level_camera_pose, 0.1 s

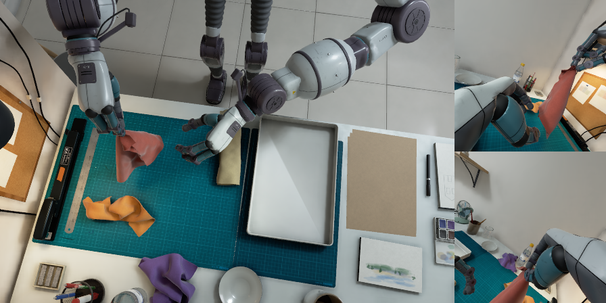R -237 704 270, 10 93 -34, 7 -35 -93, 0, tips 21 47 152, 25 67 154, 9 56 78. L -108 882 306, -86 50 5, 14 14 98, 45, tips 21 -26 153, 30 -90 155, 6 -91 154. Base. Camera 1038, 1 96 29, 100 -1 0
R441676317510593466507465407000t500500500i500500500m500500500 L473720326414550505514514598045t500500500i500500500m500500500 B500500500

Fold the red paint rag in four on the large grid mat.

Rt501507498i501494498m500499501
